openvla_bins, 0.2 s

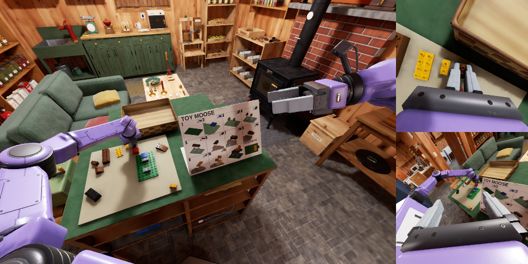R 197 -78 378, -92 10 37, 30 -42 86, 94. L -374 65 856, -23 45 86, 79 -43 44, 15. Base. Camera 1522, 0 -71 -70

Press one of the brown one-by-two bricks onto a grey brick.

128 128 128 128 128 128 255 128 121 121 128 128 128 1 128 128 128
